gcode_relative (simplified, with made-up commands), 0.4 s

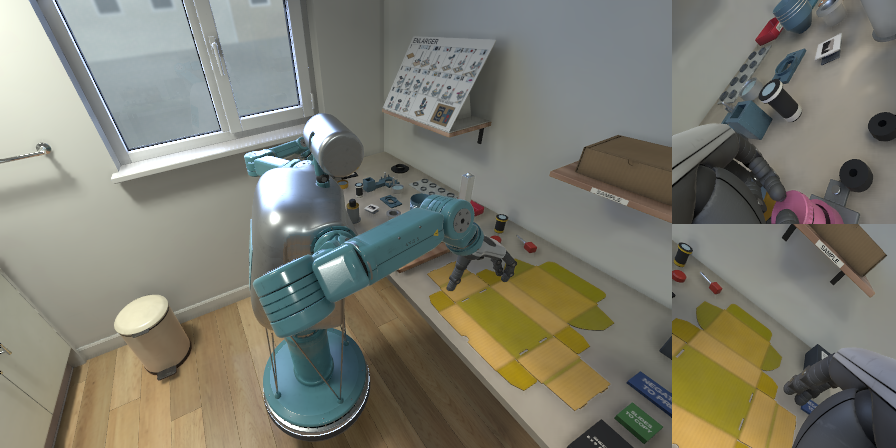R 382 -384 1042, 0 0 -100, 100 0 0, 96, tips 15 -12 123, 21 106 124, 4 106 125. L 244 626 814, 0 0 -100, -94 35 0, 3, tips 18 -34 104, 18 -61 105, 7 -43 67. Base. Camera 20 -790 1541, 15 81 -57, 97 -24 -9

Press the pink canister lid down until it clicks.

T2 G91 G1 X-2.4 Y-5.6 Z23.4 A0.0 B0.0 C0.0 S14.0
T2 M100 (thumb) -0.7 8.3 2.5
T2 M100 (index) -1.0 -8.0 2.3
T2 M100 (middle) 0.0 0.0 6.1
